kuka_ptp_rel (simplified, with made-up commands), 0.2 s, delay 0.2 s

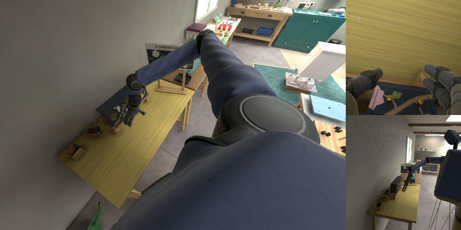R joints 84 50 -107 120 -56 -27 37, 690 -197 141, 32 16 -94, -43 90 1, 82, tips 0 -53 177, 15 51 178, -15 52 178. Torso joints 907. Base. Camera 109 -61 864, 43 -42 -80, -70 -71 0

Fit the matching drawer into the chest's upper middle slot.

PTP_REL {A1 -1.04, A2 -3.64, A3 0.48, A4 0.14, A5 0.75, A6 0.79, A7 -6.61}
GRIP(82.5)
